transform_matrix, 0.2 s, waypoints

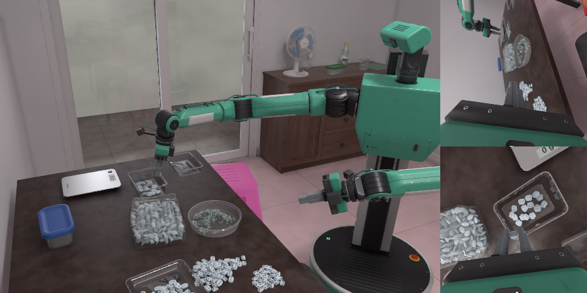R 553 -839 102, 14 -19 -97, -89 -45 -4, 21. L 659 -271 171, 13 -93 -36, 7 37 -93, 0. Camera 1693 -143 796, -85 -33 -41, -36 93 1
right matrix: 0.436 -0.890 0.137 0.553 -0.871 -0.455 -0.187 -0.839 0.228 -0.038 -0.973 0.102; gripper: 0.021
left matrix: -0.989 0.070 0.129 0.659 -0.095 0.367 -0.926 -0.271 -0.112 -0.928 -0.356 0.171; gripper: 0.000

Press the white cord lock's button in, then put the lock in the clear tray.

right matrix: 0.438 -0.888 0.142 0.543 -0.865 -0.459 -0.202 -0.880 0.244 -0.035 -0.969 0.092; gripper: 0.000
left matrix: -0.989 0.070 0.129 0.659 -0.094 0.367 -0.926 -0.272 -0.112 -0.928 -0.356 0.170
